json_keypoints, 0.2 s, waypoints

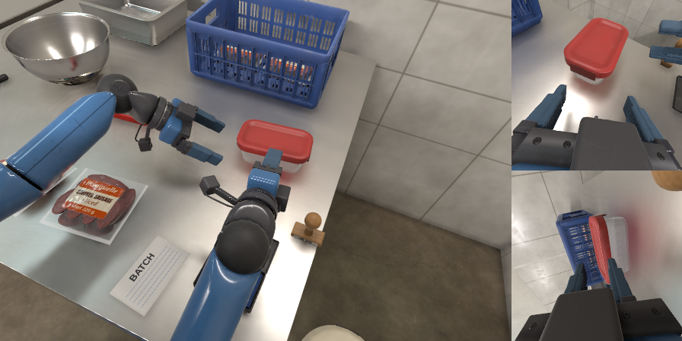R 696 -207 897, 96 13 -26, -26 -3 -97, 36. L 740 -59 854, 34 -77 -55, -91 -41 0, 94. Camera 297 -308 1358, 61 21 -76, 39 -92 7
{"right": {"points": [581.5, -223.5, 928.6, 703.5, -206.5, 924.5, 689.1, -208.4, 870.4]}, "left": {"points": [698.7, 33.0, 919.8, 687.7, -82.1, 854.3, 791.8, -35.6, 854.3]}}

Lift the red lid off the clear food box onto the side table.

{"right": {"points": [603.7, -209.2, 908.0, 725.7, -192.3, 903.9, 711.3, -194.2, 849.8]}, "left": {"points": [698.6, 32.9, 919.6, 687.5, -82.2, 854.1, 791.6, -35.8, 854.1]}}
